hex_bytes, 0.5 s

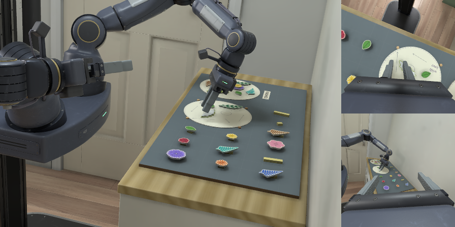R -99 347 1013, 72 7 69, 66 -38 -65, 110. L 158 600 1477, -36 93 -1, -4 0 100, 26. Base. Camera 653, 3 39 92, 100 -8 0

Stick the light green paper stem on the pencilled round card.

7FC7FE8088037F27DF0007FA8078257F6801813C35800800800
